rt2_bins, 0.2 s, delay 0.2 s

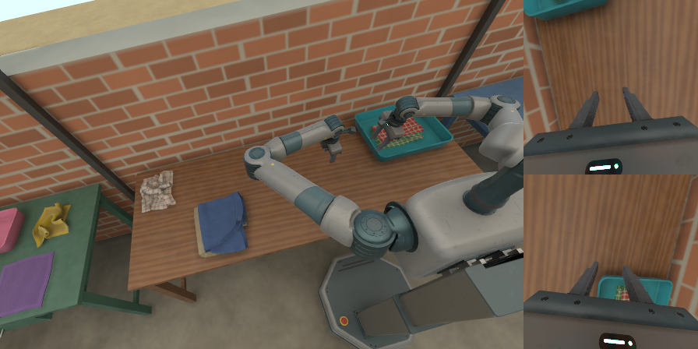R 578 -129 216, 17 13 -98, 99 -2 17, 58. L 579 112 216, 17 -13 -98, -98 -3 -17, 57. Base. Camera -102 504 1198, 56 -4 -83, -23 -97 -11

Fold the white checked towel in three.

0 128 128 128 128 128 128 139 128 128 128 128 128 128 142 127 178 128
